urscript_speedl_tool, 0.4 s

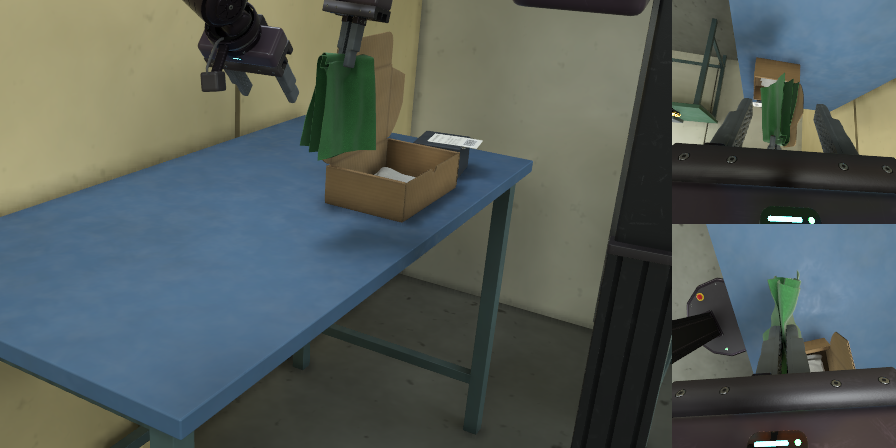R 30 243 1384, -15 97 -19, -77 0 63, 5. L -84 246 1130, 28 70 66, -92 0 39, 64. Base. Camera 560, 2 37 93, 100 -5 0

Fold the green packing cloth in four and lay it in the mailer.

speedl(in_tool([0.000, 0.000, 0.000, 0.00, 0.00, 0.00]), a=5) # right
rq_move(255) # right
speedl(in_tool([0.000, 0.000, 0.000, 0.00, 0.00, 0.00]), a=5) # left
rq_move(106) # left
set_base([-0.150, -0.257, -0.143])
